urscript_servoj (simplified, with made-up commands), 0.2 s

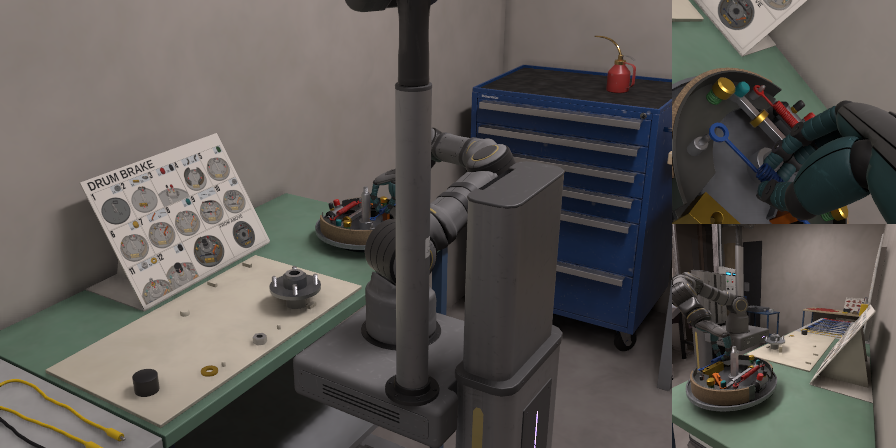R joints 113 67 77 84 -30 49 -55, 362 -408 956, 13 1 -99, 99 10 13, 7, tips 13 29 104, 20 50 105, 5 49 105. Torso joints 548. Base. Camera -655 1144 1689, 55 -74 -38, -81 -59 -3
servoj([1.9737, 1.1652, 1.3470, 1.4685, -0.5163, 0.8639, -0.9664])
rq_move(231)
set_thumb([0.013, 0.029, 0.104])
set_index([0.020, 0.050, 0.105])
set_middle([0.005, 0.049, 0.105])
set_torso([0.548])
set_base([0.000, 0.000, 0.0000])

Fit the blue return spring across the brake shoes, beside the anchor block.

servoj([1.9627, 1.1684, 1.3397, 1.4538, -0.5113, 0.8777, -0.9574])
rq_move(255)
set_thumb([0.013, 0.042, 0.100])
set_index([0.019, 0.044, 0.103])
set_middle([0.004, 0.042, 0.102])
